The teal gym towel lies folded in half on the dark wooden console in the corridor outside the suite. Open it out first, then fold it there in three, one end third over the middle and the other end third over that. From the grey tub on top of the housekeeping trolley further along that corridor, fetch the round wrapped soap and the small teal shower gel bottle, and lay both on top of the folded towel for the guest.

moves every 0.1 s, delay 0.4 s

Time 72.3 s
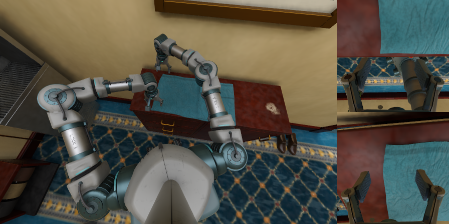C569 R493660397500600500598500481079e545600336 L480660330500600500598500481078e413584292 E484568

R501516497 L501518500501501500500e506510505
R500508498 L499508499
R499502498
R499503498500500500497 L499503499500500500497
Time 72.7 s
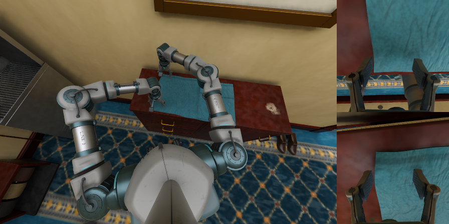C569 R496675396500600500598500479071e549607337 L483675335500600499598500479071e418593297 E484568

R500503498499500500508 L499502499499500500508
R500502498
R499503498500500500510 L499503499500500500490
R499503498500500500497 L499502499500500500497
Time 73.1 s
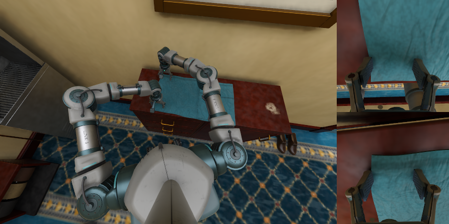C568 R496679396500600501598500479071e549609338 L483679336500600501598500479071e419595298 E484568

R500501498500500500490
R500500498500500500490
L499502498500500500509
R500502499499500500497
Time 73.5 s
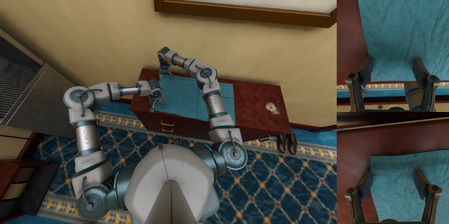C568 R496679396500600501598500479079e549609338 L483679336500600500598500479071e419595299 E484568

hold
hold
R505501497500500500490 L504501498499500500490
R509500496500500500490 L508499496499500500490
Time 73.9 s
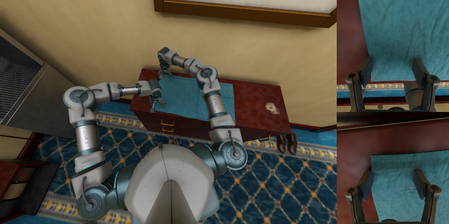C568 R496679396500600501598500479072e549609338 L483679336500600501598500479071e419595299 E484568

R509500497500500500490 L509499496500500500490
R507500497500500500490 L507500497500500500490
R504501498499500500490 L504500498499500499490
R502502499499500499490 L501501498499500499490
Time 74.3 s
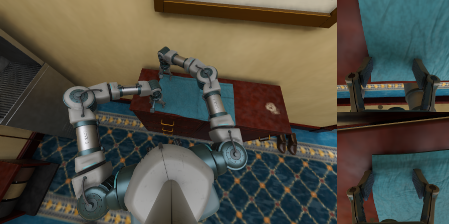C568 R498678396500600500598500479062e552608338 L484679336500600500598500479067e421595299 E484568

L500501499500500500490
L500502499
L500502499499500500497
hold
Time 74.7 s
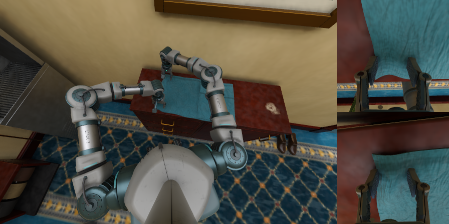C568 R499677396499600500598501479048e554608338 L486678336500600500598500479052e421595299 E484568

hold
R507502497500500499490 L505501498500499500490
R513501496500500499490 L510500496500499500490
R513501496500500499490 L511500496500500500490
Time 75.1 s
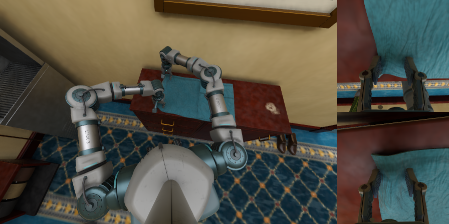C568 R499677396499600500598501479044e553608338 L487678336500600500598500478042e422595300 E484568

R510501497500500499490 L509500497500501500490
R506498498500500499490 L505497498499500500490
R503494499499500500490 L502493498499500500490
R503487498499500500490 L503487498500500500491
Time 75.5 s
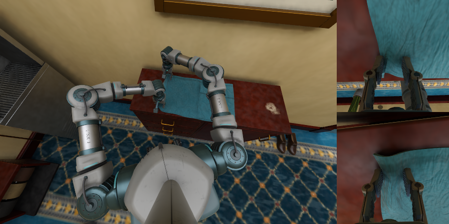C568 R502677395499600500598501479035e557607338 L489678335500600500598500479033e423595300 E484568

R504480497500500500492 L504480497500499500493
R505474495501499500494 L506475495e503488498
R506471494 L508472493500499500500e504484497
R507469493500498499500 L510469492500499500500e506484497
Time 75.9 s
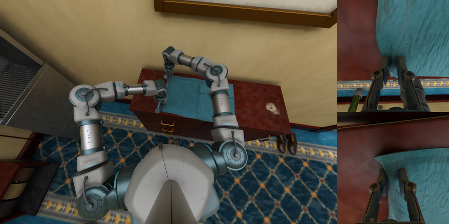C568 R504676394500600500598500479016e559606338 L491677334500600500598500479014e425594300 E484568

R507468493 L511467492500498500500e507485497
R507468493499498500500 L510466492500498500490e506484496
R506469494499498500490 L509468492500498500500
R503481495 L506481495
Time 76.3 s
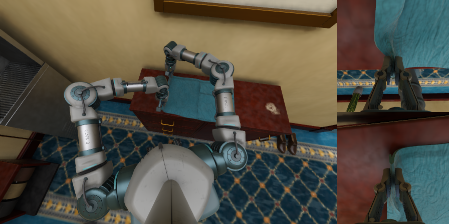C569 R506665393500600501598501480006e565598337 L494665332500600500598500480006e426586298 E484568

R500493497 L501494498
L499499499
hold
hold
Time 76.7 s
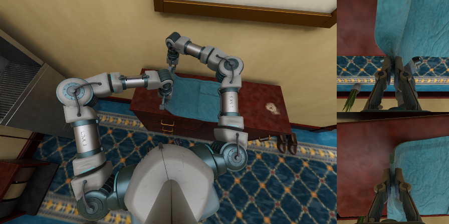C569 R509653391500600500599500483005e568593335 L498653330500600500598500483005e428580296 E484568

hold
hold
hold
hold
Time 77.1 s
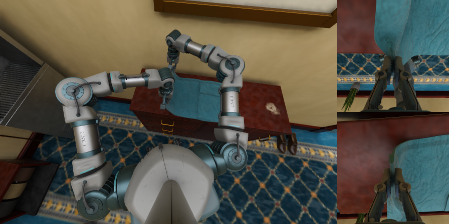C569 R510651390500600499599500483005e568592335 L499651329500600500599500483005e428580296 E484568

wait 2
B499498500
B495490500
B490479500
B486468500
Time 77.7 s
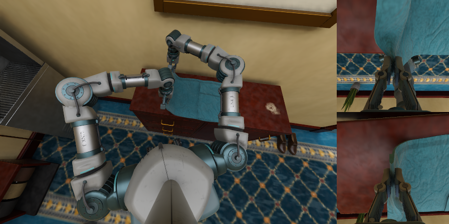C569 R510651390500600500599500483005e568592335 L499651329500600500599500483005e428580296 E484568

B482458500
B478451499
B476446499
B475443499
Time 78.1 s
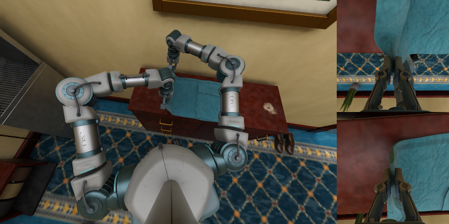C568 R511651390501600500599499483005e570592336 L501651330501600500599499483005e431580297 E484568

B474442500
B474443500
B475446499
B477450499
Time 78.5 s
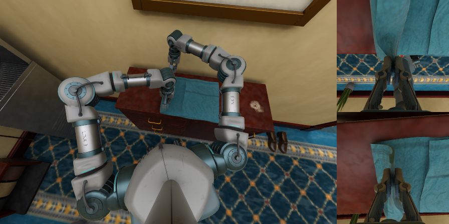C568 R511651391500600500599500483005e567593336 L501651330499600500599501483005e428580297 E484568

B479455499
B483462499
L496498499500500499500 B488471499
L496498499 B492482500
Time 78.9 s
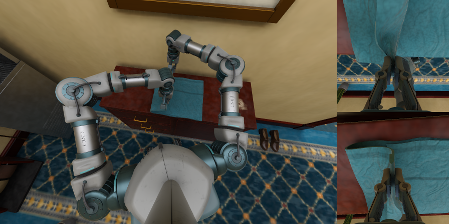C569 R509651390500600500599500483005e564592336 L499651329499600500599501483005e424580297 E484568

B496493500
hold
hold
hold
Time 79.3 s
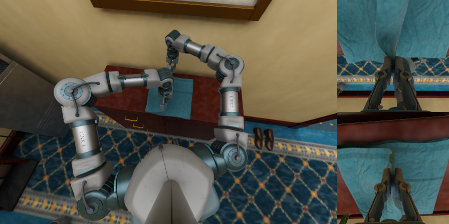C569 R507651390499600500599501483005e563592335 L496651329499600500599501483005e423580295 E484568

hold
hold
hold
hold
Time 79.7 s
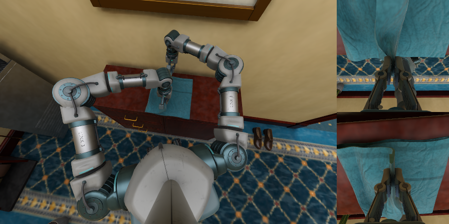C569 R508651390501600500599499483005e566592335 L497651329500600500599500483005e426580295 E484568

hold
hold
R509510495 L509511495
R519522492 L520524492
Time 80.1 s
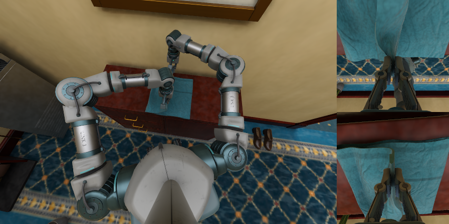C569 R510651390500600500599500483005e568592335 L499651329500600500599500483005e428580296 E484568

R524527492 L525529491
R523525493500499500500 L523527492500499500500
R520523493500499500500 L520523494
R516519494 L517518494e518512505
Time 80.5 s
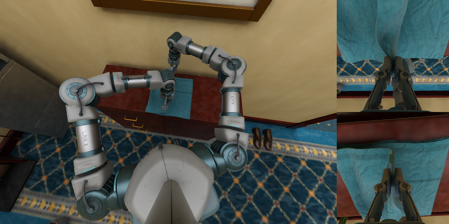C568 R513655389500600500599500483005e570593335 L502655329500600500599500483005e430581297 E484568

R514516495 L514515495e515508503
R513514496 L512513496
R507509497 L507507497
R502503498 L502502498
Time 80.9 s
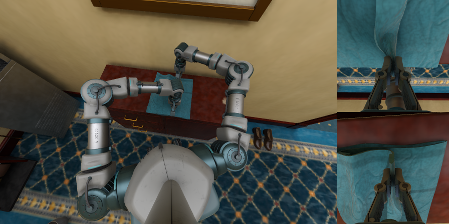C569 R522667387500600500599500484005e580598334 L512667326499600500599501484005e439588301 E484568

hold
L499499499500500499500
hold
hold
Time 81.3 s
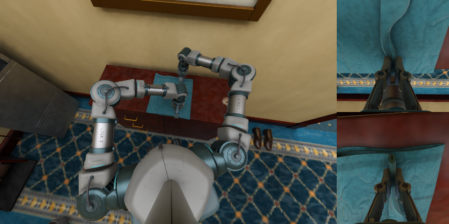C569 R526672386500600500599500484006e584601333 L516672325499600500599501484005e444591302 E484568

hold
R504498498500500496540 L503498497499500496540
R508497497499500492540 L507498497499500492540
R508497497498500491540 L508498497499500491540
R506497498499500491540 L507497498499500491540
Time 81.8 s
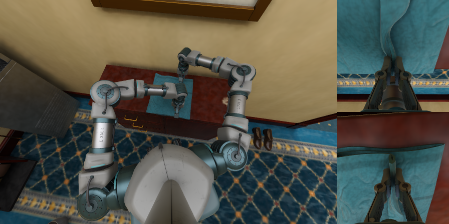C569 R526672386500600500599500484006e584601333 L516672325500600500599500484005e444591302 E484568

R504497498500500494530 L504497498499500494534
hold
hold
hold
